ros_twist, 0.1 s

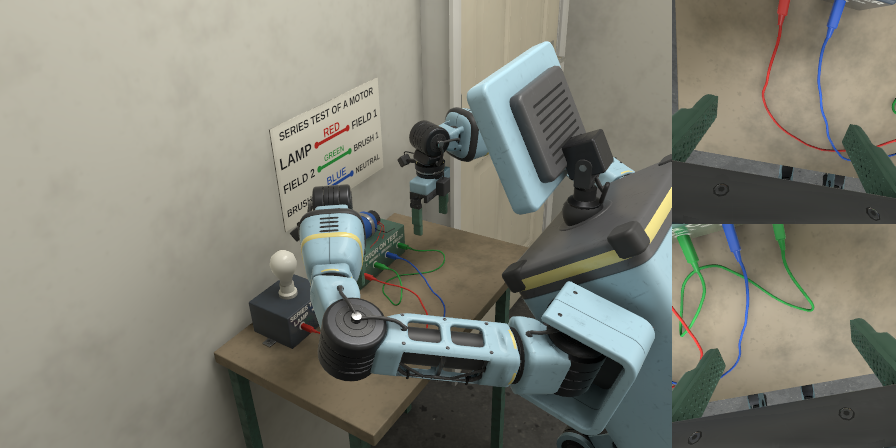R 544 -120 152, 0 0 -100, 1 -100 0, 110. L 544 236 152, 1 0 -100, 0 -100 0, 110. Base. Camera -124 1005 872, 57 -66 -48, -79 -61 -10

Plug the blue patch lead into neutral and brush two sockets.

finished: true
